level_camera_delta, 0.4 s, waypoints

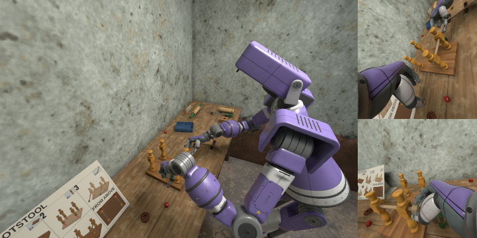R 37 692 772, -44 65 -62, -86 -11 49, 16, tips 14 29 124, 23 62 126, 6 60 126, -10 43 55. L -83 630 513, -29 95 -11, 35 0 -94, 41, tips 15 -19 124, 23 -75 125, 7 -75 125, -10 -40 66. Base. Camera 1583, -2 50 87, 100 4 0

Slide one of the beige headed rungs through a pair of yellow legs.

R499500496499501500485t503522492i498488496m500490496r500500500 L500500500500500500501t500500500i500501500r500500500 B500500500
